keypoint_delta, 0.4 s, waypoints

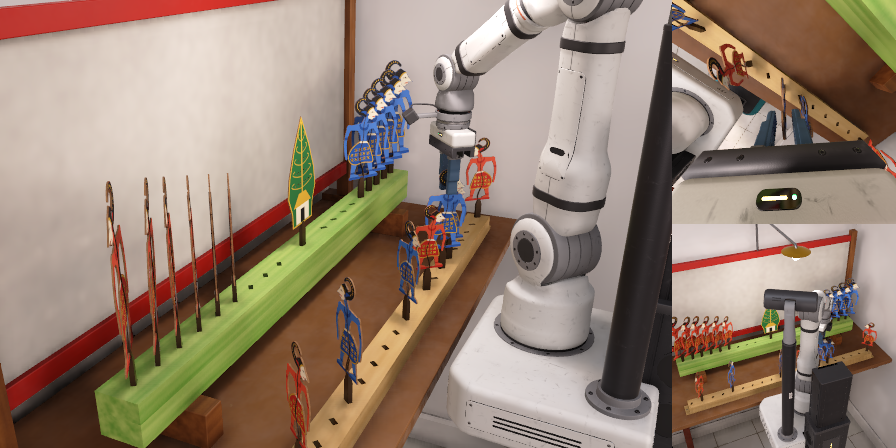R 225 447 1301, -1 100 -1, -27 1 96, 22. Base. Camera 1468, 0 38 93, 100 0 0

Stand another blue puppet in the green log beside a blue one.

R500501500494500521506499479
